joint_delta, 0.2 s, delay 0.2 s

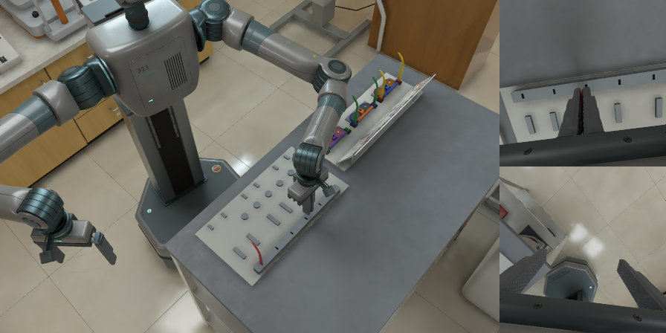R joints 112 73 -98 109 -79 101 -103, 503 -469 265, 0 1 -100, -64 -77 0, 128. L joints 76 28 -77 89 75 -95 68, 670 142 82, 4 1 -100, 16 -99 -1, 4. Torso joints 737. Base. Camera 1179 -359 1316, -50 30 -81, 59 80 -7

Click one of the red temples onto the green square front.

L483633515619523498486496 B500500500
